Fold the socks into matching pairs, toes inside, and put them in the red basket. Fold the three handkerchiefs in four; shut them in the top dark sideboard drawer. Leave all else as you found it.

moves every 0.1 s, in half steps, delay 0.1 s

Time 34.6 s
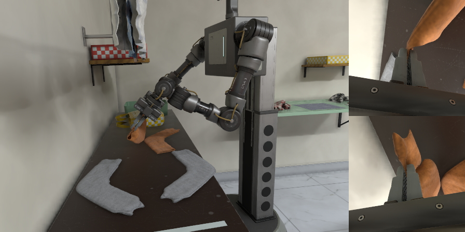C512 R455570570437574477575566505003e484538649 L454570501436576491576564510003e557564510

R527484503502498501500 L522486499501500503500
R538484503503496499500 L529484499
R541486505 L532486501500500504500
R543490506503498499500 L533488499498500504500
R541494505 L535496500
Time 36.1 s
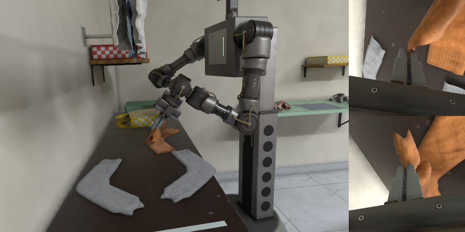C512 R481572572444581480582557500003e474524644 L476572501440579488577561516003e576568506

R521518502499504493500e507510494 L518520499502496496500
R510510502e505508498 L509512500
R504504502e502502501
hold
hold
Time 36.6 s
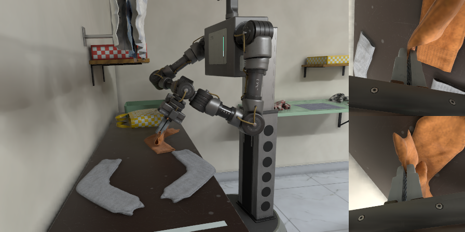C512 R486576573448583481585553497003e475526643 L480576501442581488578559519003e580569505

hold
hold
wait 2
R494492499501498503500 L496492500
R486482498500498504500 L487482499499502502500
R476472496499498506500 L477472499500504504500
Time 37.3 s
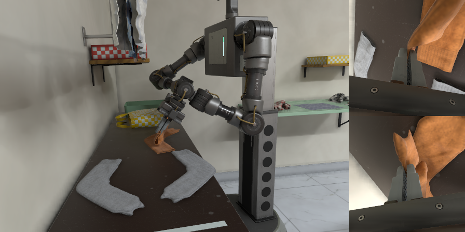C512 R484574573446582481584554498003e475525643 L479574501442580488578559518003e579568505

R469466495501496507500 L470466500500506504500
R465464496500496509500 L464464502499506506500
R462466497500496509500 L465466500499504506500
R461470494500496511500 L463472499499504506500
R459476495500496509500 L461476499499506506500
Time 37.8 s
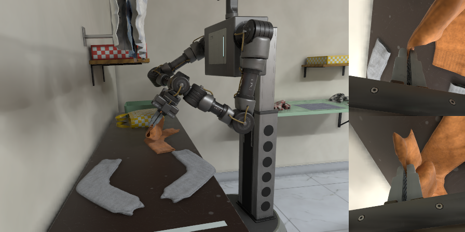C512 R476566572441578479580560501003e472521645 L471566501438578491576563515003e569567513

R454482495500496509500 L457480499
R450484494500496509500e500500511 L452482499498504504500
R447488492500496509500e504508511 L447486497497502503500
R442488492500496509500e510516513 L443488495
R442490492500496509500e514524513 L443490495498502504500
